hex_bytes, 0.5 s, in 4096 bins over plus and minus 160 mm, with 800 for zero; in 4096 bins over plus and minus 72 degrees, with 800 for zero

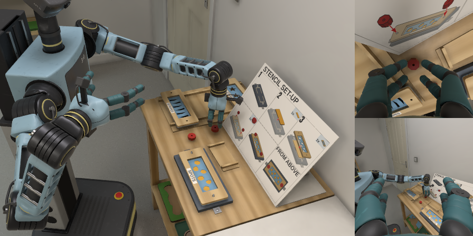R -147 481 674, 38 7 92, 92 2 -39, 112, tips 19 -66 131, 19 66 131, -19 66 131, -19 -66 131. L 149 899 1045, 0 100 -1, -20 -1 -98, 26, tips 19 22 131, 19 -20 130, -19 -20 130, -19 21 130. Base. Camera 952, 0 65 76, 100 0 0

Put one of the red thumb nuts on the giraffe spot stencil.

8008008008008008001C680089980080076780080076780080089980080180384B800800800CAE8007BA8038008457FF8008457FF8007BB7FF800800800
